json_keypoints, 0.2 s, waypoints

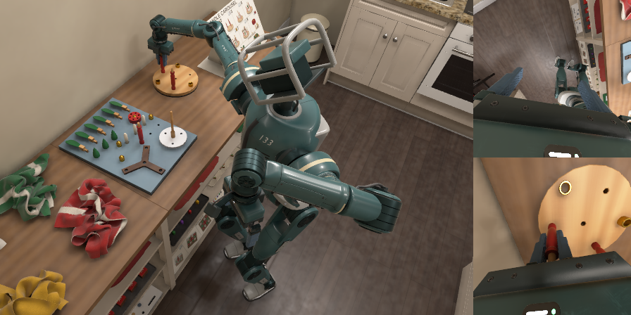R 191 -785 85, 0 0 -100, -66 75 0, 19. L 333 303 449, 0 0 -100, 0 -100 0, 110. Base. Camera 581 668 1232, -32 -54 -78, -90 43 8
{"right": {"points": [190.5, -784.4, 205.0, 203.6, -799.3, 85.1, 177.7, -769.9, 85.0]}, "left": {"points": [333.1, 303.2, 568.5, 333.1, 238.2, 448.5, 333.1, 368.2, 448.5]}, "base": [0.0, 0.0, 0.000]}

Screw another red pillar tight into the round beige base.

{"right": {"points": [190.4, -784.3, 205.3, 193.5, -794.1, 85.3, 187.2, -775.0, 85.3]}, "left": {"points": [333.3, 303.2, 568.4, 333.3, 238.3, 448.4, 333.2, 368.3, 448.4]}, "base": [-0.2, 0.0, 0.000]}
